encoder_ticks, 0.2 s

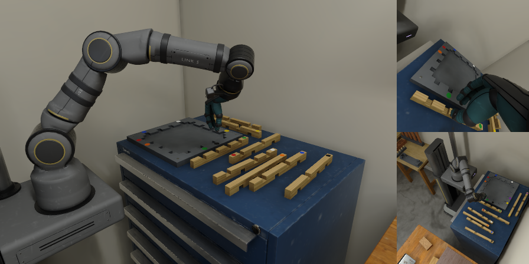R joints 23 31 -24 74 44 98 -121, 439 -189 117, 0 0 -100, 29 96 0, 18, tips 13 24 104, 18 54 104, 3 56 105. Torso joints 575. Base. Camera -91 -718 390, 62 70 -36, 74 -67 -3
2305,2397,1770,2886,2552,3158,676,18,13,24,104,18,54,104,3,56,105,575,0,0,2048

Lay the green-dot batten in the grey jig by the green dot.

2292,2518,1820,2778,2537,3176,604,10,13,27,103,18,52,104,3,56,105,575,0,0,2048
